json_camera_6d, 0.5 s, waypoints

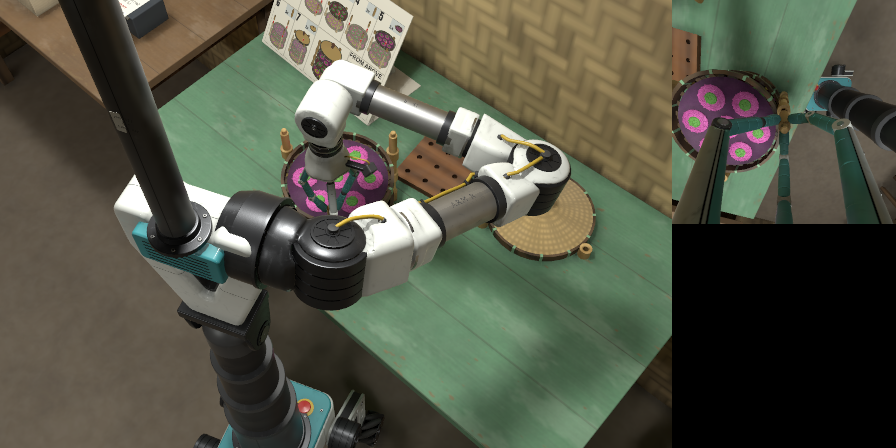R -8 -28 1507, 5 54 84, -79 53 -30, 12, tips 0 -12 198, 11 6 199, -12 7 199. Base. Camera 1494, -5 -54 -84
{"arm": {"position": [-0.008, -0.028, 1.507], "rotation": [0.609, 0.653, -0.450, -0.791, 0.534, -0.297], "gripper": 0.012, "thumb": [0.000, -0.012, 0.198], "index": [0.011, 0.006, 0.199], "middle": [-0.012, 0.007, 0.199]}, "base": [0.000, 0.000, 0.000]}

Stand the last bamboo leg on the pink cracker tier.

{"arm": {"position": [-0.007, -0.023, 1.515], "rotation": [0.607, 0.652, -0.454, -0.793, 0.534, -0.293], "gripper": 0.001, "thumb": [0.000, 0.000, 0.195], "index": [-0.007, -0.004, 0.191], "middle": [0.006, -0.002, 0.191]}, "base": [0.000, -0.001, 0.000]}
